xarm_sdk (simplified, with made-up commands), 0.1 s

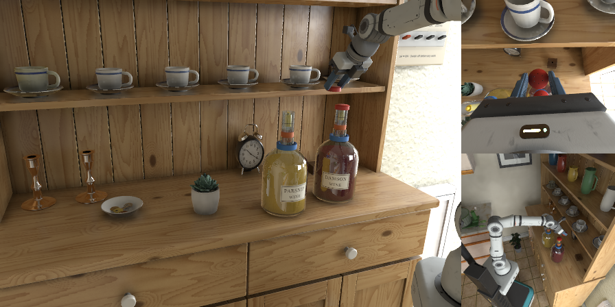R 410 -473 361, 44 -48 -76, -73 -68 1, 42. Base. Camera 340 780 521, 30 -90 -31, -95 -31 1
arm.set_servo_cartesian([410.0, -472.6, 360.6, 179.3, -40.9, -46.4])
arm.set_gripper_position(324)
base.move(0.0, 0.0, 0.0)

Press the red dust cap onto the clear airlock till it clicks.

arm.set_servo_cartesian([446.6, -424.3, 360.8, 179.6, -41.4, -45.1])
arm.set_gripper_position(253)
